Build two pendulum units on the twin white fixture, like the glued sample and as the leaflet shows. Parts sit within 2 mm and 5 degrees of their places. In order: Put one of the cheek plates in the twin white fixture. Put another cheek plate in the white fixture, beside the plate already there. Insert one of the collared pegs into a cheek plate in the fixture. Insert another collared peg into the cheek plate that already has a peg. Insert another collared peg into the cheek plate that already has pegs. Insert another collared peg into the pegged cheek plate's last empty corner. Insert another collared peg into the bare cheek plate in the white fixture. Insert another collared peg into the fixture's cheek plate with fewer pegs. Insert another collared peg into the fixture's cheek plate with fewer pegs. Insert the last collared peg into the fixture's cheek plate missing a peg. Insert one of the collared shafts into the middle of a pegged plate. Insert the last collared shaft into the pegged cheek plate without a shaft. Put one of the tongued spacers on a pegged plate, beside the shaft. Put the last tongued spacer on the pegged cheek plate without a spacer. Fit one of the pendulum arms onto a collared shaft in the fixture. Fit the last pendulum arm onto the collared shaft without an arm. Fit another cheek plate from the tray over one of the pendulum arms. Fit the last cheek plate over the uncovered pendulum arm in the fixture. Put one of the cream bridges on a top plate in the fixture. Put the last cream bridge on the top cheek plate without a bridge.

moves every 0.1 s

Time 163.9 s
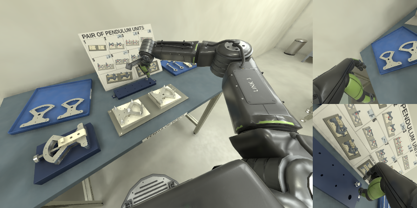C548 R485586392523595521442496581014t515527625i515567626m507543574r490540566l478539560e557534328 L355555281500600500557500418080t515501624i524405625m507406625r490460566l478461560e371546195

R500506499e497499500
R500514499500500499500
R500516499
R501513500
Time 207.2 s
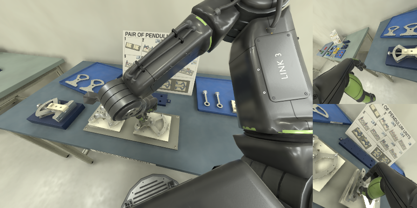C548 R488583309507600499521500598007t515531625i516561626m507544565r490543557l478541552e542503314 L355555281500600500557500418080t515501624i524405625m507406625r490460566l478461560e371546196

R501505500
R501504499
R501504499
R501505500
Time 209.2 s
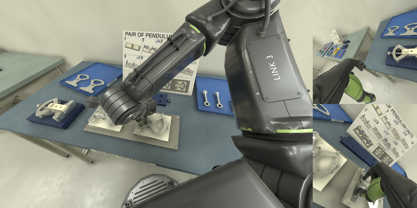C548 R488587309507600499521500598018t514525624i515568625m507545565r490542558l478541552e541505315 L355555281500600500557500418080t515501624i524405625m507406625r490460566l478461560e371546196

Rt501499500i500501500m499500506r500499506l502497504
Rm499499505r500499505l501498504
Rm500500502r500499505l501499504
Rm500500502r500500502l500500502
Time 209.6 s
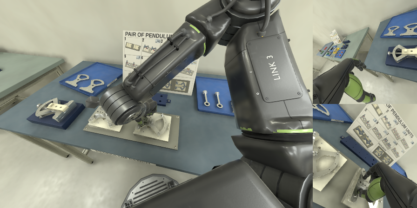C548 R488587309507600499521500598018t515524624i515570626m506544571r490540565l479539558e541505315 L355555281500600500557500418080t515501624i524405625m507406625r490460566l478461560e371546196

Rm500500502r500500501l500500502
Rl500500501
R501498500
R501494500m500499501
R501487499
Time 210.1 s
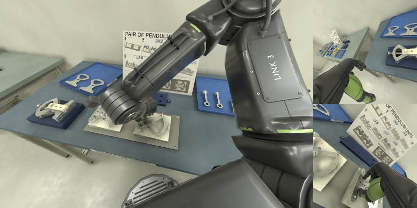C548 R488586309507600499521500598018t515524624i515570626m506544573r490540566l479539560e541505315 L355555281500600500557500418080t515501624i524405625m507406625r490460566l478461560e371546196

R501481499m500500501
R502479500
R502484500
R501490500
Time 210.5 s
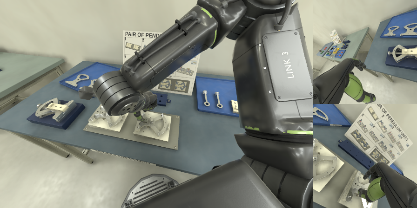C548 R488578309507600499521500598018t515524624i515570626m506544574r490540566l479539560e544502313 L355555281500600500557500418080t515501624i524405625m507406625r490460566l478461560e371546196

hold
hold
hold
Ri500501500
Rt500494501i501509501m499501507
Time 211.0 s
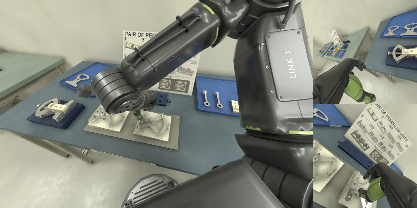C548 R488577309507600499521500598018t515524624i515570626m506544574r490540566l479539560e545501313 L355555281500600500557500418080t515501624i524405625m507406625r490460566l478461560e371546196

Rt500482502i502518502m499507527
Rt500471500i504526500m498532545
Rt500472497i506522498m501556539
Rt500482497i504515497m501546521
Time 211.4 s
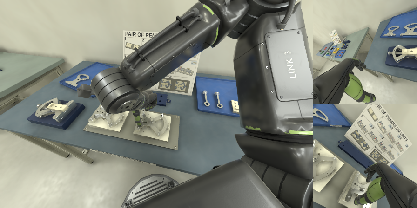C548 R488578309507600499521500598075t515496625i520597626m505575621r490540566l479539560e545501313 L355555281500600500557500418080t515501624i524405625m507406625r490460566l478461560e371546196

Ri504509498m501528503
Rm501513500
hold
R501497500t500509501i500488501m500488500
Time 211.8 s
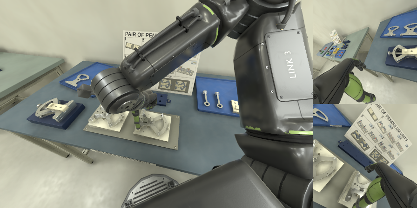C548 R488578309507600499521500598096t515488623i524606624m507605625r490540566l479539560e545501313 L355555281500600500557500418080t515501624i524405625m507406625r490460566l478461560e371546196

R501490500t500516501m500488500
R502483501t500514501i500487500m500489500
R506478503500497500500t500512500i500489500m500488500
R513479507500492500500t500513500i500488500m500488500
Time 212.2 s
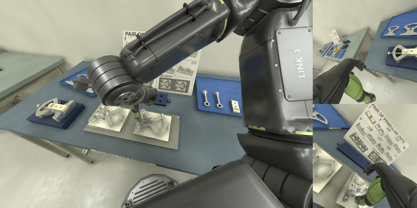C548 R489571310507600499519500598069t515505625i523589625m506589626r490540566l479539560e548499312 L355555281500600500557500418080t515501624i524405625m507406625r490460566l478461560e371546196

R525489513500486500500t500513500i500488500m500488500
R535499518500481501500t500511500i500488500m500488500
R542504521500477501500t500509500i500488500m500487500e574525500
R545505522500475501500t500509500i500489500m500489500e580533492
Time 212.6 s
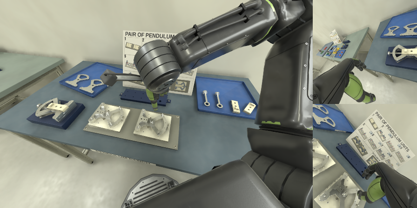C548 R502570317506600500493500600038t515520625i523573625m506572626r490540566l479539560e574506313 L355555281500600500557500418080t515501624i524405625m507406625r490460566l478461560e371546196

R545505522500475500500t500508500i500495500m500494500e580542484
R544506522500475500500t500503500i500496500e575549475
R544506522501475500500i500499500m500498500e568553467
R545505522501475500500t500505499i500496500m500497499l500500499e558553461
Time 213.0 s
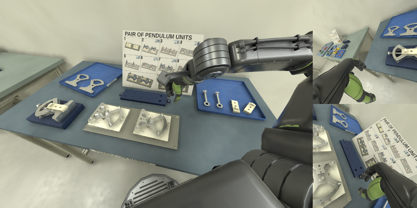C548 R520572327505600502456500590026t515526625i523566625m506566626r490540566l479539560e606526303 L355555281500600500557500418080t515501624i524405625m507406625r490460566l478461560e371546196

R546506523501475500500t500502500i500499500m500500499l501500500e546549458
R545506523501475500500m500501500
R545506523501475499500i500501500
R544506523501475499500
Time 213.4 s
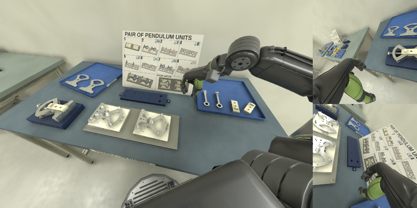C548 R539575337503600504427499568023t515528625i523565625m506566625r490540566l479539559e621545287 L355555281500600501557500418080t515501624i524405625m507406625r490460566l478461560e370546196

R544506523501474499500
R544506523501474499500
R543505522501475498500
R539507520501478498500
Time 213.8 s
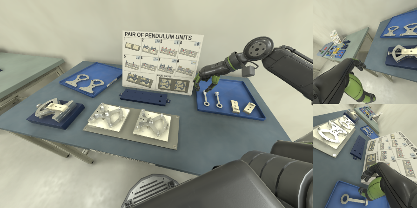C548 R558578347502600506407499537023t515528625i523565626m506566625r490540566l479539559e624550281 L355555281500600500557500418080t515501624i524405625m507406625r490460566l478461560e370546196

R531510517501482499500
R522513512501487499500
R512513507501492499500
R504510503
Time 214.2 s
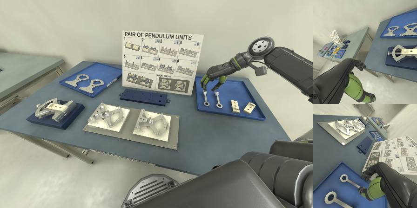C548 R568583352501600508401500517023t515528625i523565626m506566625r490540566l479539559e623549283 L355555281500600500557500418080t515501624i524405625m507406625r490460566l478461560e370546195

hold
R500500500
hold
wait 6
R499500500
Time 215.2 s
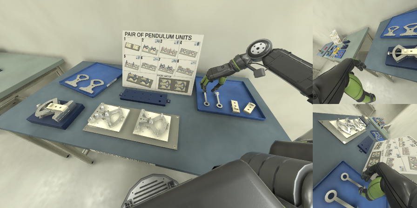C548 R568584353501600508401500517023t515528625i523565626m506566625r490540566l479539559e623549283 L355555281500600500557500418080t515501624i524405625m507406625r490460566l478461560e370546195

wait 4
R500499500
hold
hold
R499504496
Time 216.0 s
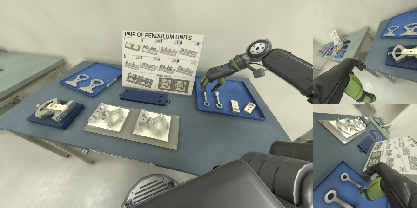C548 R568585353501600508401500517023t515528625i523565626m506566625r490540566l479539559e623549283 L355555281500600500557500418080t515501624i524405625m507406625r490460566l478461560e370546195

R497510491
R497518488
R497523488
R498520493500499500500
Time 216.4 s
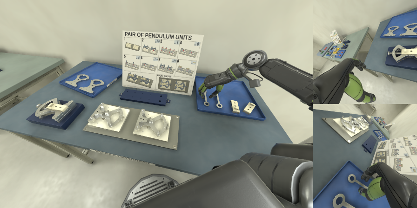C548 R566593348501600508401500517023t515528625i523565626m506566625r490540566l479539559e625552279 L355555281500600500557500418080t515501624i524405625m507406625r490460566l478461560e370546196

R499514497
R500507500
hold
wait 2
Rt500506500i500495500m500495500
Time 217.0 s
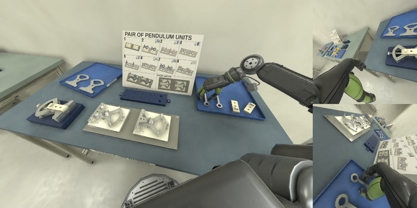C548 R566595348501600508401500516023t515528625i523565625m506566625r490540566l479539559e625552279 L355555281500600500557500418080t515501624i524405625m507406625r490460566l478461560e370546196

hold
Rt500506500i500494500m500495500
Rt500505500i500494500m500495500
Rt500505500i500494500m500495500
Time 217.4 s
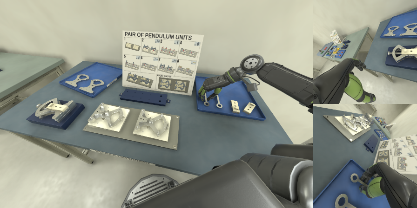C548 R566595348501600508401500516010t515535625i524560626m506559626r490540566l479539559e625552279 L355555281500600500557500418080t515501624i524405625m507406625r490460566l478461560e370546196

Rt500505500i500493500m500494500
Rt500501499i500493499m500494499
Rt500505498i499497498m500498498
Rt501511496i499497498m499498498r500500498l500500498
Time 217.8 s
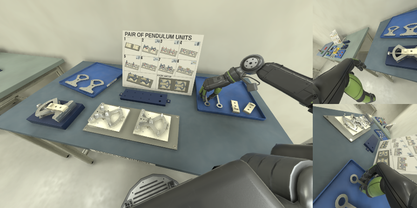C548 R566595348501600508401500516005t515535625i524554626m507555625r490540566l479539559e625552279 L355555281500600500557500418080t515501624i524405625m507406625r490460566l478461560e370546196

Rt502516495i499497498m499497498r500500497l500500497
Rt502514496i499495498r500500497
Rm500495498r500500497l501500497
Rt501512496i498494498r500500497
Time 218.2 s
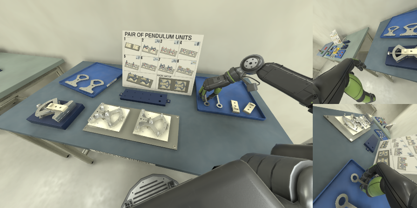C548 R566595348501600508401500516004t515538624i524556626m506556625r490540562l479539556e625552279 L355555281500600500557500418080t515501624i524405625m507406625r490460566l478461560e370546196

Rr500500497l501501498
Rr500500497l500500498
R500496500
R500490500r500501498l500501498
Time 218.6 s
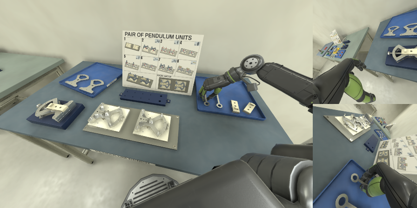C548 R566595348501600508401500516004t515538624i523556626m506556625r491540559l479539553e625552279 L355555281500600500557500418080t515501624i524405625m507406625r490460566l478461560e370546196

R500486500
R500486500
R500489500r499501499l500501499
R500494500
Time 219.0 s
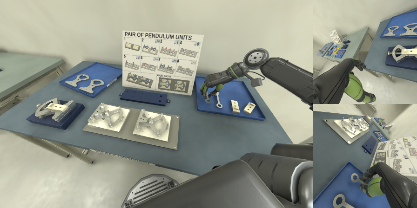C548 R566590348501600508401500516004t515538624i523556626m506556625r490541557l479541552e625552279 L355555281500600500557500418080t515501624i524405625m507406625r490460566l478461560e370546196

hold
Rr500501499l500501499
hold
R500496500
R499489499
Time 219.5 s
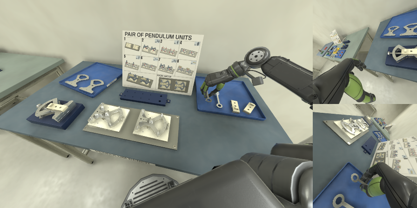C548 R566588348501600508401500516004t515538624i523556626m506556625r490542556l478542551e625551279 L355555281500600500557500418080t515501624i524405625m507406625r490460566l478461560e370546195

R495481497500502500500
R489475495500505500500
R478477492500509501500
R464487489500515502500
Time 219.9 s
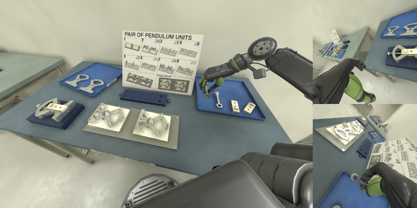C548 R559579345501600508403499526004t515538624i523556626m506556625r490542556l478542551e625550280 L355555281500600500557500418080t515501624i524405625m507406625r490460566l478461560e370546196

R454495487500519503500
R449497486500521503500
R447497485500522503500
R447498485500522503500e486479524
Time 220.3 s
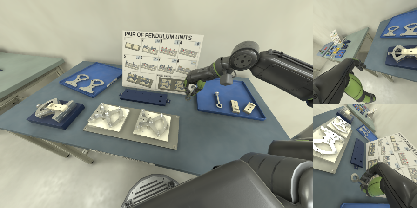C548 R537579339501600508416496554004t515538624i523556626m506556625r490542556l478542551e622547285 L355555281500600500557500418080t515501624i524405625m507406625r490460566l478461560e370546196

R448498485499522504500
R448496486499523504500
R448499485499523503500
R447498485499523503500e448458545
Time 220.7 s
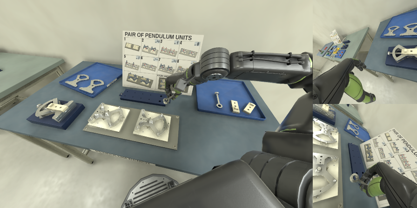C548 R515578332499600507439494579004t515538624i523556626m506556625r490542556l478542551e610534301 L355555281500600500557500418080t515501624i524405625m507406625r490460566l478461560e370546195

R447497485499523504500e436457542
R448497485499522504500e427461536
R448497485499522503500e420465529
R448498485499522503500e415471520
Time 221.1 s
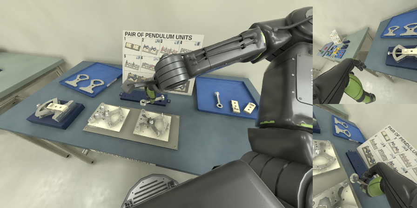C548 R492577326497600506468493594004t515538624i523556626m506556625r490542556l478542551e579516316 L355555281500600500557500418080t515501624i524405625m507406625r490460566l478461560e371546195

R448498485499522503500e416478511
R449498485498523503500m499494497r500501500e418485503
R450498484498522503500e422492496
R450498484499521503500e427496489
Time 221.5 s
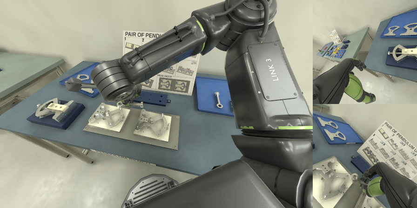C548 R470576319496600505501495600004t515538624i523556626m506556625r490543556l478542551e545509318 L355555281500600500557500418080t515501624i524405625m507406625r490460566l478461560e371546196

R456503487499519502500e436502487
R466511490499515502500e450508490
R479515494499509502500
R491515498500504501500
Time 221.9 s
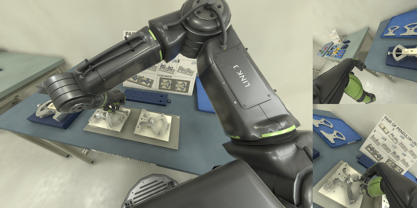C548 R457581316495600505520496598004t515538624i523556626m506556625r490543556l478542551e524512314 L355555281500600500557500418080t515501624i524405625m507406625r490460566l478461560e371546196

R498510500
hold
hold
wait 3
R502498499
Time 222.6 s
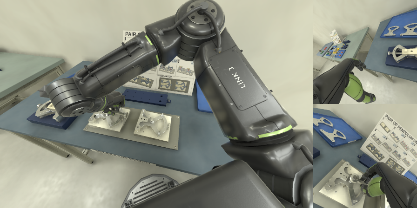C548 R456583316495600505521496598004t515538624i523556626m506556625r490543556l478542551e522513314 L355555281500600500557500418080t515501624i524405625m507406625r490460566l478461560e371546196

hold
R502499500
R502499500
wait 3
Rt501511496m500494497
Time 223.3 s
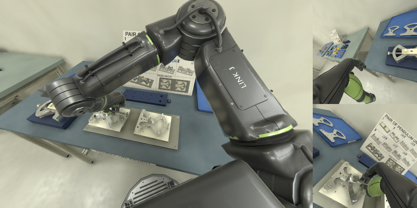C548 R456583316495600505521496598004t515538624i523556626m506556625r490543556l478542551e522513314 L355555281500600500557500418080t515501624i524405625m507406625r490460566l478461560e371546196

hold
hold
R501500499500501500500
R500501498501501499500e494505500
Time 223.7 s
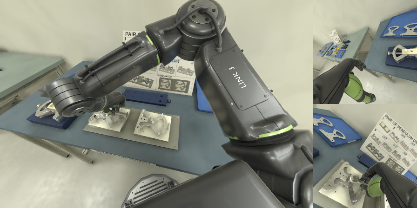C548 R456583316495600505521496598004t515537624i523556626m506556625r490543556l478542551e522513314 L355555281500600500557500418080t515501624i524405625m507406625r490460566l478461560e371546196

R500502497e493509501
R500503498501500499500e495510503
R501504499e496511504
R501504500e497511504
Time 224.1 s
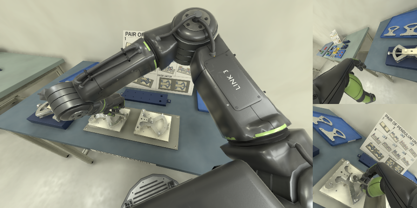C548 R456585315496600507521494598004t515537624i523556626m506556625r490543556l478542551e520517316 L355555281500600500557500418080t515501624i524405625m507406625r490460566l478461560e371546196

R501504500e498510504
R500504500e498510504
R500504499e498511504
R501504499e498512504
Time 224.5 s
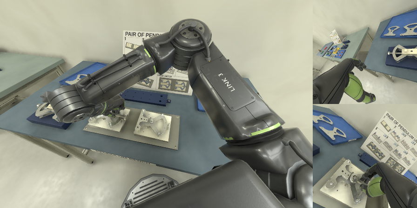C548 R456587315496600507521494598004t515537624i523556626m506556625r490543556l478542551e519522317 L355555281500600500557500418080t515501624i524405625m507406625r490460566l478461560e371546196

R501504499e498512504
R501504500e499511504
R501503500e499509503
hold
